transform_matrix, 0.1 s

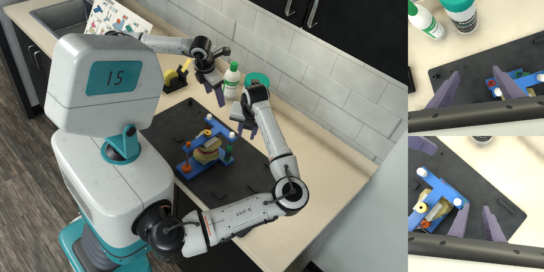R 530 -42 200, 27 19 -94, 57 -82 0, 32. L 568 170 203, 34 -4 -94, -13 -99 0, 80. Base. Camera -187 -547 1073, 49 49 -73, 76 -64 9
right matrix: 0.773 0.573 0.271 0.530 0.541 -0.819 0.189 -0.042 0.330 0.000 -0.944 0.200; gripper: 0.032
left matrix: 0.931 -0.133 0.341 0.568 -0.126 -0.991 -0.042 0.170 0.343 -0.004 -0.939 0.203; gripper: 0.080
base: 0.000 0.000 0.000

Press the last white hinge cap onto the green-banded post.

right matrix: 0.759 0.599 0.256 0.549 0.568 -0.801 0.189 -0.083 0.318 0.002 -0.948 0.201; gripper: 0.072
